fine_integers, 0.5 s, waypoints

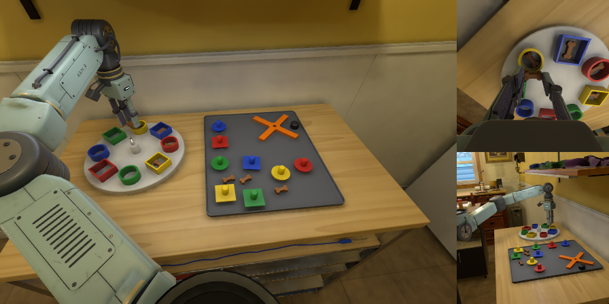R 809 236 948, 0 0 -100, -57 -82 0, 34. Base. Head -7 45. Camera 236 -10 1347, 70 -9 -71, -13 -99 0
80949,23583,94802,29980,-9287,-2,3446,0,0,0,-1262,7928

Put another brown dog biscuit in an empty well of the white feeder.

79358,29846,94370,29304,-11266,27,3159,-6,1,0,-1265,7927
